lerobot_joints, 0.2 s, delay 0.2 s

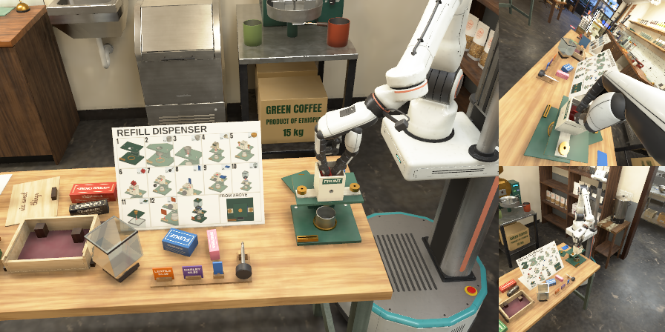R joints -54 1 119 -67 57 81, 470 345 208, 11 3 -99, 98 -17 10, 0, tips 21 53 176, 24 75 178, 9 64 89, -14 61 79, -31 59 72. Torso joints 531. Base. Camera 705 1273 940, -2 -80 -61, -100 5 -3
{"j1.pos": -53.7, "j2.pos": 0.7, "j3.pos": 119.3, "j4.pos": -67.0, "j5.pos": 56.9, "j6.pos": 80.7, "grip.pos": 0, "thumb_x.pos": 20.8, "thumb_y.pos": 53.2, "thumb_z.pos": 176.1, "index_x.pos": 23.6, "index_y.pos": 74.8, "index_z.pos": 177.6, "middle_x.pos": 9.2, "middle_y.pos": 64.2, "middle_z.pos": 89.4, "ring_x.pos": -14.1, "ring_y.pos": 61.0, "ring_z.pos": 79.4, "little_x.pos": -31.4, "little_y.pos": 59.2, "little_z.pos": 72.4, "t1.pos": 531.2, "forward.pos": 0.0, "left.pos": 0.0, "turn_left.pos": 0.0}

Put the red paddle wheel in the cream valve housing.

{"j1.pos": -53.7, "j2.pos": 0.7, "j3.pos": 119.3, "j4.pos": -67.0, "j5.pos": 56.9, "j6.pos": 80.7, "grip.pos": 2, "thumb_x.pos": 20.8, "thumb_y.pos": 47.7, "thumb_z.pos": 175.9, "index_x.pos": 23.6, "index_y.pos": 77.3, "index_z.pos": 177.1, "middle_x.pos": 9.1, "middle_y.pos": 64.2, "middle_z.pos": 89.5, "ring_x.pos": -14.2, "ring_y.pos": 61.2, "ring_z.pos": 78.8, "little_x.pos": -30.9, "little_y.pos": 59.1, "little_z.pos": 72.6, "t1.pos": 531.2, "forward.pos": 0.1, "left.pos": 0.1, "turn_left.pos": 0.0}
